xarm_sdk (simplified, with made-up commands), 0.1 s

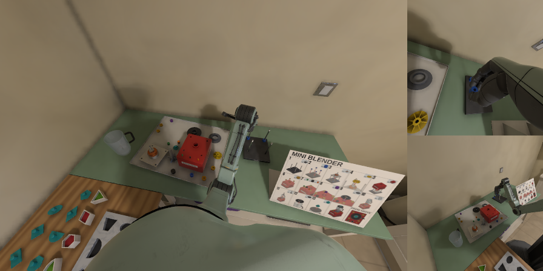R 453 -484 181, -1 4 -100, 41 -91 -4, 12, tips 19 40 149, 30 71 150, 7 73 150, -13 51 67. Base. Head -29 49. Camera 98 -37 773, 57 -31 -76, -48 -88 0
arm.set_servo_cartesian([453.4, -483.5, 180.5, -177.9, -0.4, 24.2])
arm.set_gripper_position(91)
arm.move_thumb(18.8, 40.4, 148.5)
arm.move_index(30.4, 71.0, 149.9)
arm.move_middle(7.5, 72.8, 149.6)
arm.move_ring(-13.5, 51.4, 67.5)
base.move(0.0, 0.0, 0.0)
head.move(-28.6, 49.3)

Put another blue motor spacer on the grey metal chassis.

arm.set_servo_cartesian([419.0, -523.2, 185.2, -178.3, -0.1, 17.2])
arm.set_gripper_position(0)
arm.move_thumb(19.3, 49.9, 145.5)
arm.move_index(29.6, 66.2, 148.1)
arm.move_middle(7.5, 69.1, 148.3)
arm.move_ring(-13.4, 50.6, 68.0)
